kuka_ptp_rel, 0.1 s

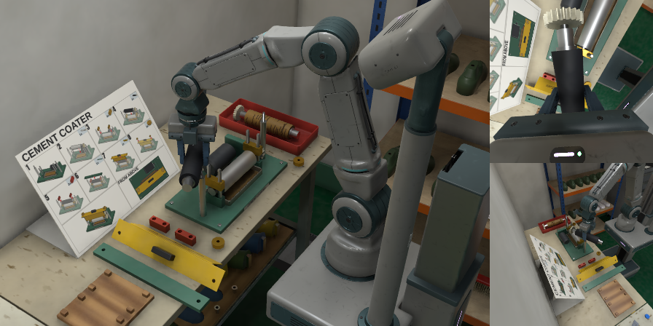R joints 4 13 16 110 -4 57 73, 487 76 217, 0 1 -100, -86 -51 0, 47. Torso joints 483. Base. Camera -352 1030 1208, 46 -64 -62, -81 -59 1

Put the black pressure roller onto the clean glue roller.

PTP_REL {A1 1.88, A2 -0.54, A3 -1.59, A4 -0.21, A5 1.03, A6 0.75, A7 -0.11}
GRIP(34.7)
